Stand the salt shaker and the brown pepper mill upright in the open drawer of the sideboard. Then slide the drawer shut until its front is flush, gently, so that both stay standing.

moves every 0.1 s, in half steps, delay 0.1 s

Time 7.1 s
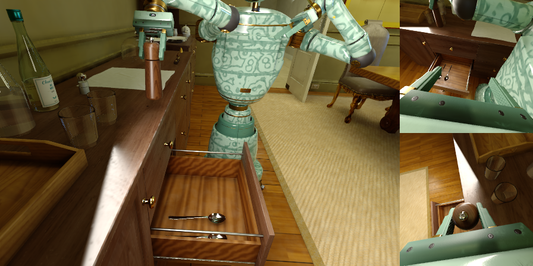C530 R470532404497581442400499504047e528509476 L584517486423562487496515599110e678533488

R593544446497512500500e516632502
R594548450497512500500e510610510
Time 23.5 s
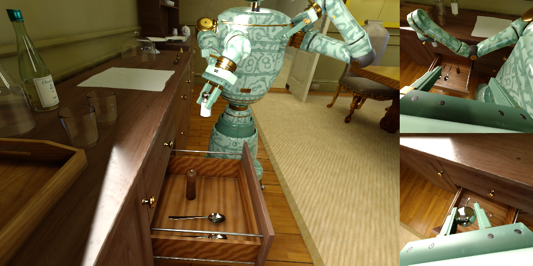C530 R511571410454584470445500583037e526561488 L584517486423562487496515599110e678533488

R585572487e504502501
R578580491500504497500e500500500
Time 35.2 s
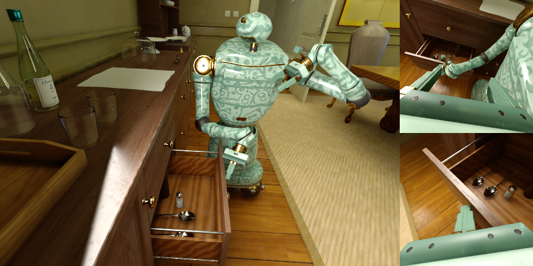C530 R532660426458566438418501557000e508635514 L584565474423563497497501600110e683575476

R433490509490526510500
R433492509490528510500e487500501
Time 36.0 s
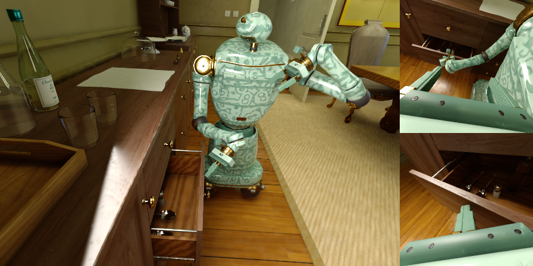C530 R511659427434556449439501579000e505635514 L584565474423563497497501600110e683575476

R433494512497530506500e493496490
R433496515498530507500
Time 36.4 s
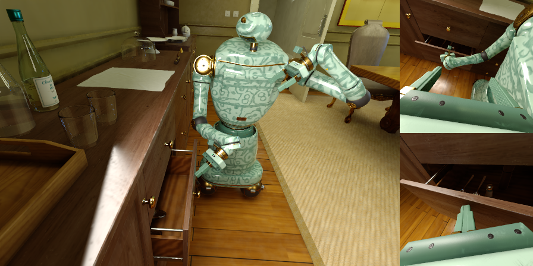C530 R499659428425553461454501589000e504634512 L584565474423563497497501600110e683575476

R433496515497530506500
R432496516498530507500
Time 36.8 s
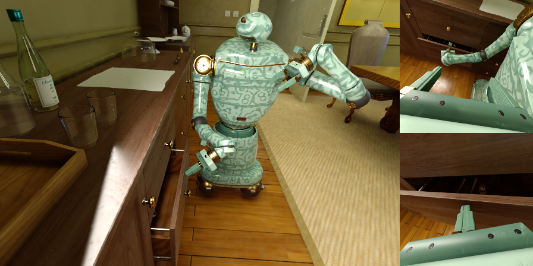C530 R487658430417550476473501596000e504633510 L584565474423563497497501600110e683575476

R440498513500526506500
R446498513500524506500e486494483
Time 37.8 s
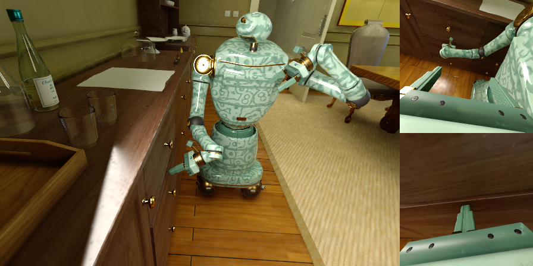C530 R471658431413548490489501599000e498632506 L584565474423563497497501600110e683575476

R484500507501504501500
hold
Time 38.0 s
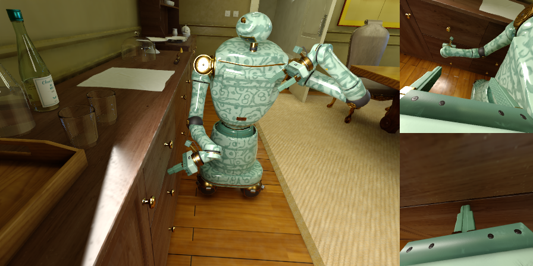C530 R471658431413548490489501599000e498632506 L584565474423563497497501600110e683575476

hold
R507496507
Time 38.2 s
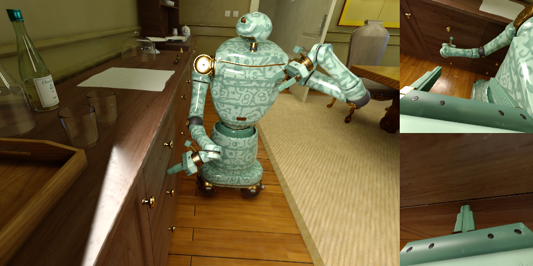C530 R471658431413548490489501599000e498632506 L584565474423563497497501600110e683575476

R527490507500504503510
R555484502500502500500
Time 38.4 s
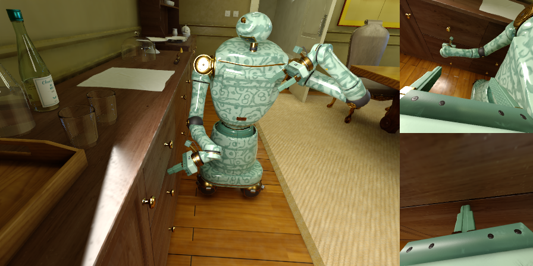C530 R471658432412547491490501600003e500632507 L583565474423564497497501600110e682575476

R578480497500500500540 L501496496
R591478496500500500540
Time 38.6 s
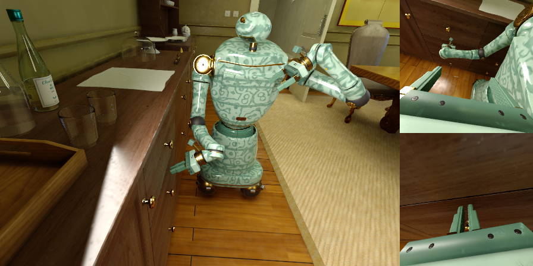C530 R478656432412547491491501600025e506632506 L583565474423564497497501600110e682575476

R591476496500500500540 L500498500
R583476497500500500540
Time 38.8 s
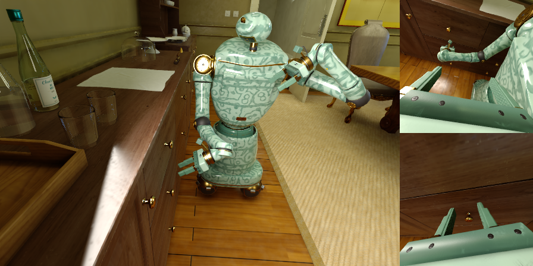C530 R488654431412547491490501600053e514631504 L584564473423564497497501600110e682575476

R572478500500502500540e555486488 L500502506
R557484501500502500520
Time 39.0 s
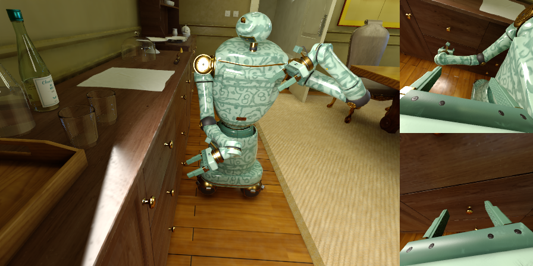C530 R498651431412547491491501600108e520630503 L584565474423564497497501600110e683575476

R540488501
R520494500
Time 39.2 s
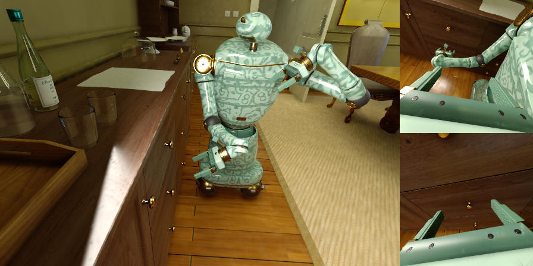C530 R502650431412547492491500600111e524629503 L584565474423564497497501600110e683575476

hold
R500498500
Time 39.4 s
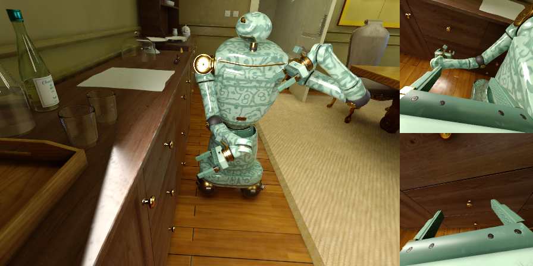C530 R503650431412547492491500600111e525629503 L584565474423564497497501600110e683575476

R500498500
hold
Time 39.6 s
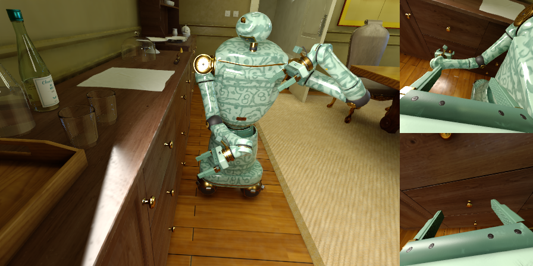C530 R503649431412547492491501600111e525628503 L584565474423564497497501600110e683575476

hold
hold
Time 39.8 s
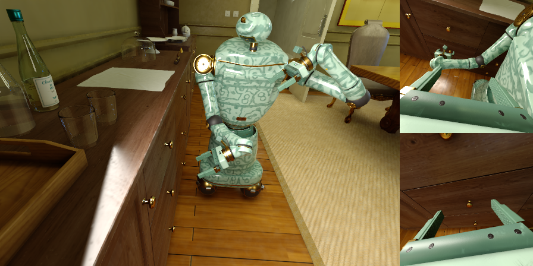C530 R503649431412547492491501600111e525628503 L584565474423564497497501600110e683575476

hold
hold
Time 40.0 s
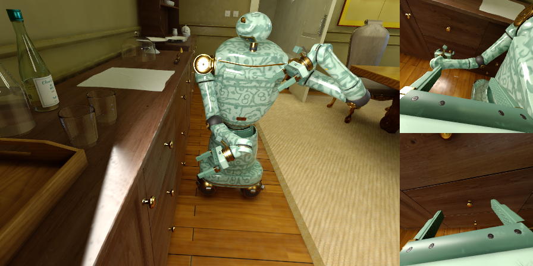C530 R503649431412547492491501600111e525628503 L584565474423564497497501600110e683575476

hold
hold
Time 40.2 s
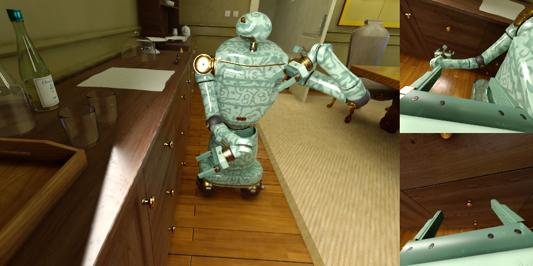C530 R503649431412547492491501600111e525628503 L584565474423564497497501600110e683575476

done
